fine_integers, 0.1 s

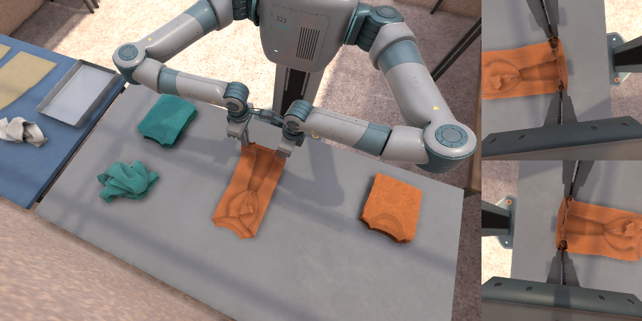R 450 -67 115, 2 8 -100, 100 -1 2, 4. L 449 85 116, 3 -9 -100, -100 0 -3, 5. Base. Camera 863 145 979, -35 -21 -91, -39 92 -6
45028,-6701,11503,-21964,-21824,-1192,430,44939,8524,11633,21889,-21924,1231,470,0,0,0

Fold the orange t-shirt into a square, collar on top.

47206,-6777,13818,-21805,-21844,-1049,609,47118,8462,13949,21791,-21808,1138,641,2,1,2
